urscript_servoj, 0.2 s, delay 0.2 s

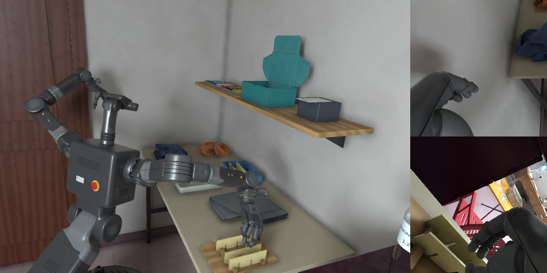R joints 57 129 -70 100 75 -94 96, 66 -715 884, -33 12 -94, -57 -82 10, 12, tips 15 33 125, 24 61 126, 7 60 126, -10 40 66, -22 39 59. L joints 22 120 27 93 117 -85 16, 407 418 1164, 0 0 -100, -100 0 0, 96, tips 15 12 123, 21 -106 124, 4 -106 125, -13 -107 122, -28 -104 102. Torso joints 152. Base. Camera -795 -1004 1566, 83 47 -31, 51 -86 5
servoj([0.9989, 2.2546, -1.2275, 1.7380, 1.3045, -1.6488, 1.6690]) # right
rq_move(222) # right
set_thumb([0.015, 0.033, 0.125]) # right
set_index([0.024, 0.061, 0.126]) # right
set_middle([0.007, 0.060, 0.126]) # right
set_ring([-0.010, 0.040, 0.066]) # right
set_little([-0.022, 0.039, 0.059]) # right
servoj([0.3835, 2.0990, 0.4763, 1.6237, 2.0359, -1.4884, 0.2818]) # left
rq_move(0) # left
set_thumb([0.015, 0.012, 0.123]) # left
set_index([0.021, -0.106, 0.124]) # left
set_middle([0.004, -0.106, 0.125]) # left
set_ring([-0.013, -0.107, 0.122]) # left
set_little([-0.028, -0.104, 0.102]) # left
set_torso([0.152])
set_base([0.000, 0.000, 0.0000])

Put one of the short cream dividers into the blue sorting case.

servoj([0.9976, 2.2530, -1.2245, 1.7436, 1.3052, -1.6524, 1.6750]) # right
set_ring([-0.010, 0.040, 0.065]) # right
set_little([-0.021, 0.040, 0.059]) # right
set_base([0.000, 0.000, -0.0002])
